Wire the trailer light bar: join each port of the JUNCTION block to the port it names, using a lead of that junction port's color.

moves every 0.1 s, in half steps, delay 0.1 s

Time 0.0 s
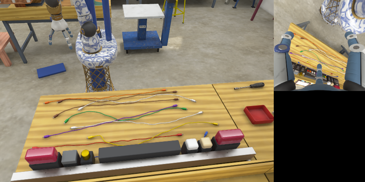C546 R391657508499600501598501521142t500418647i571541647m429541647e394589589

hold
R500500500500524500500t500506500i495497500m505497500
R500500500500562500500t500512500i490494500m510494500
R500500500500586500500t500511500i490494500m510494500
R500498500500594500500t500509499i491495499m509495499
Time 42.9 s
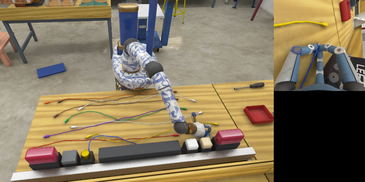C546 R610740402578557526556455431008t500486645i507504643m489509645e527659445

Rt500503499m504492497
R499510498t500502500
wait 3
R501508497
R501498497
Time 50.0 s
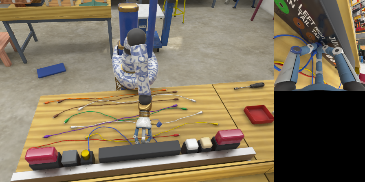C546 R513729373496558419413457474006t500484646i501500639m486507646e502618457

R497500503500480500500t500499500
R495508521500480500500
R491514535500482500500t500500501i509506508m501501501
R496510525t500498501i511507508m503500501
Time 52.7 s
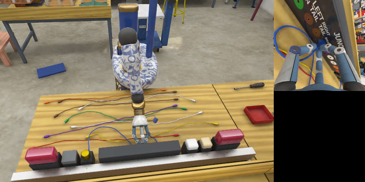C546 R512729377510558419419457459011t500482646i510506644m490505644e491617457

R501496502t500498501i504502501m495503501
R507482512m499501500
R513466525497496499500
R516470526491484499500
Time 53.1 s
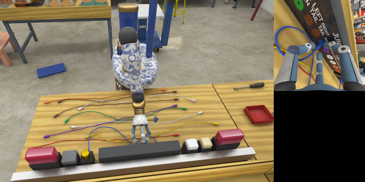C546 R513728378510558419419457459029t500477647i519511646m480511647e492616458

R516484520487472498500
R516492515486466497500
R521494516485464495500
R521498516487464492500
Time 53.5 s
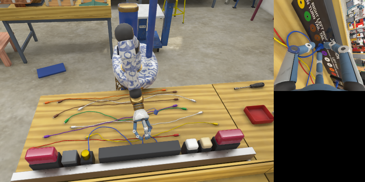C546 R517723383526551418427455449028t500478647i519511646m481511646e486614460

R522500513489464493500e457524488
R522500513489464493500e462524490
R524502513491462493500
R523502511494462494500
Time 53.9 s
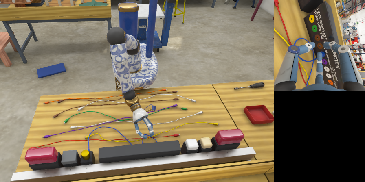C546 R523722386549542424440453436028t500478647i519511646m481511646e477619458

R522502509496462495500
R524504508497462497500
R526504508499462498500
R527504509503462501500
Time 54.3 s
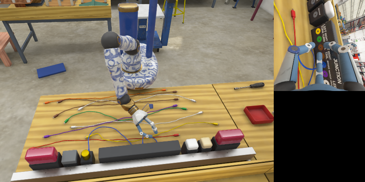C546 R529722389570536439458452423028t500478647i519511646m481511646e470624457

R526504508501462504500
R528506507502462506500
R528506507505464507500
R530506506505464509500
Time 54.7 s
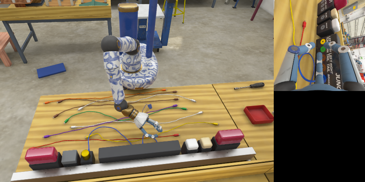C546 R536723392585539465486453413028t500478647i519511646m481511646e472628453

R529508504504464511500
R529508504503464514500
R527508505502466516500
R529512504502466516500
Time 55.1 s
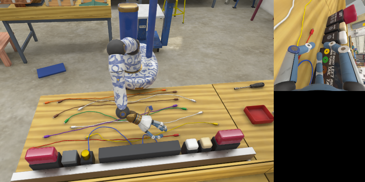C546 R542725393588546487511456411028t500478647i519511646m481511646e478630450

R529514504501468515500
R529518502500476511500
R527522503499484509500
R516514503499492504500
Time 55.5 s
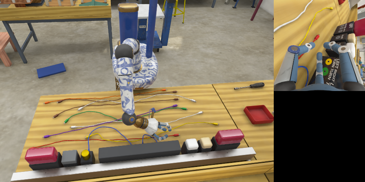C546 R548729395583556508536459416028t500478647i519511646m481511646e488634446

hold
R500500500498500501500
hold
hold
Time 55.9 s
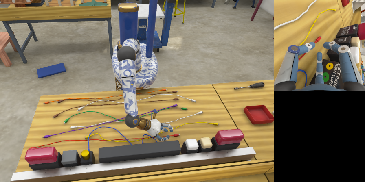C546 R550731395581557511540459418028t500478647i519511646m481511646e490636445

hold
R521506505
R543516508
R555524510502502499500
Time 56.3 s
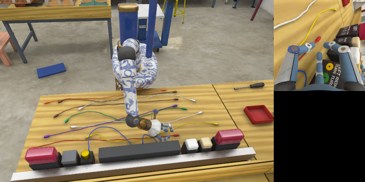C546 R553732396581558510540459418028t500478647i519511646m481511646e493637445

R550526509t500504500i498499500m502499500
R535526509t500509500i493496500m507496500
R518524504t500511500i490494500m510494500
R509518501t500503499i496498499m504498499
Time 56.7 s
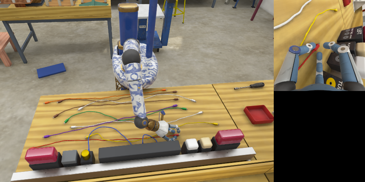C546 R562737398581557510539459417023t500481647i517510647m482510647e496640444

R502510499t500507497i492495496m508495496
R500508500t500506496i493496495m507494495
R500510500t500506498m506494497
R499510498m505493497
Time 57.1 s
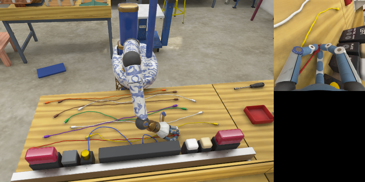C546 R563740398581557510539459417007t500488645i508505644m489509645e497642443

Rt500503499i499500500m504492497
Rm504491497
hold
R499496498
R499482498
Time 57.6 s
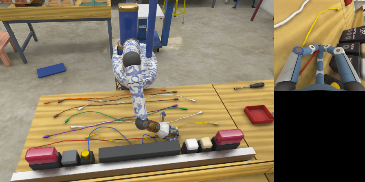C546 R563740398582557510539459417005t500489645i506503643m489510645e497642443

R500464500
R501452502
R500468500e493478509
hold
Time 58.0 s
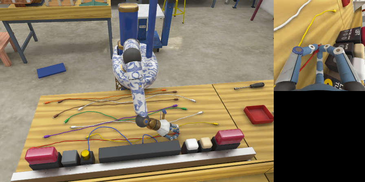C546 R563733398581557510539459417006t500487646i505503642m488508646e497637445

hold
hold
R485482505t500507497i498499499m507491495
R464466507500504500500t500511495i493496496m512488492
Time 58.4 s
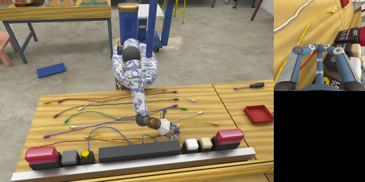C546 R563732398581557510539459417006t500487646i505503642m488508646e496636445

R442470504499516498500t500512494i493495495m512488491
R428482501499528498500i494496496m513487491
R420490497499534498500
R420494495499536498500i496498498m512487491
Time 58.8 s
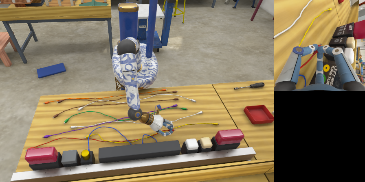C546 R551726398582557500529459414002t500488646i502501640m489508646e489628450

R421498493497536499500
R421498493497534499500
R421498494499534498500e449484525
R421498494499536498500e452484526
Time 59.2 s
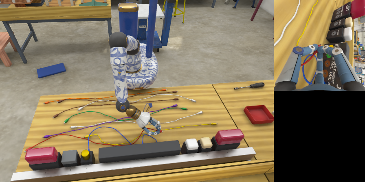C546 R534725396580556477504457410002t500488646i501501640m489508646e479622455

R421498494499536498500m512486491
R423498494497534499500
R423498494497534497500
R423498494499536496500
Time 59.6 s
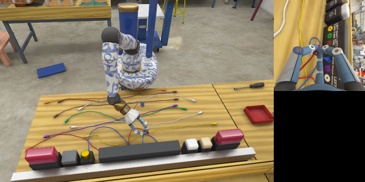C546 R517725394571554455479456413002t500488646i501501640m489508646e470618461

R425496493499536498500m511485491
R425496493497536499500
R423498494497536499500
R424498491499536498500
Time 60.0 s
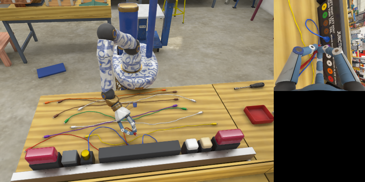C546 R499724392557552437455456422002t500488646i501501640m489507646e464616465

R426496491499536498500
R426498491497536499500
R427500486497536497500
R427506482499536496500
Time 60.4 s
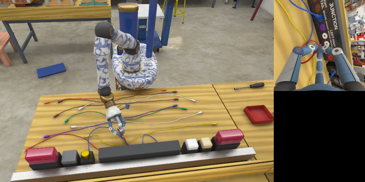C546 R482724389539551423435456438002t500488646i501501640m489507646e461615468

R433512473499536498500
R440518464497534499500
R455522459497526499500
R469522462498518501500
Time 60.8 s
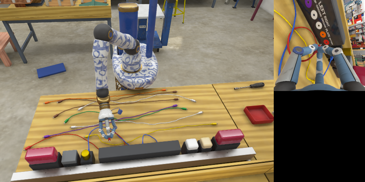C546 R467726383518549415420457458002t500488646i501501640m489507646e460619466

R485514478m511484491
hold
hold
hold
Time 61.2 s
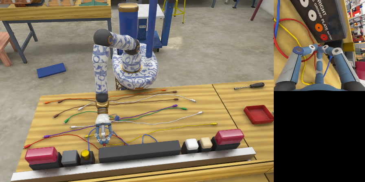C546 R462730378511549414417456465002t500488646i501501640m488507646e460623462

hold
R504498482506500500500
R507494468511498500500
R509494467511498502500
